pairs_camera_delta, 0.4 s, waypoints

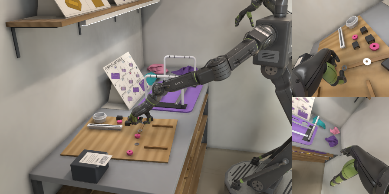R 682 -498 2087, 6 93 36, -77 -19 61, 96, tips 15 -12 123, 21 106 124, 4 106 125, -13 107 122, -28 104 102. L -29 145 1539, 4 93 37, 100 -6 3, 18, tips 17 -24 106, 17 -70 108, 6 -44 74, -10 -40 66, -21 -39 59. Base. Camera 742, -5 -93 -36

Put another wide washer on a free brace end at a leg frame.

R: position x=+0 y=+0 z=+0 thumb thumb_x=+0 thumb_y=+0 thumb_z=+0 index index_x=+0 index_y=+0 index_z=+0 ring ring_x=+0 ring_y=+0 ring_z=+0 | L: position x=-2 y=+14 z=+0 rotation rx=-0.1 ry=-0.5 rz=-0.2 grip=+1 thumb thumb_x=+0 thumb_y=+0 thumb_z=+0 index index_x=+0 index_y=+0 index_z=+0 middle middle_x=+0 middle_y=+0 middle_z=-1 ring ring_x=+0 ring_y=+0 ring_z=+0 little little_x=+0 little_y=+0 little_z=+0 | base forward=+0 left=+0 turn_left=+0.0
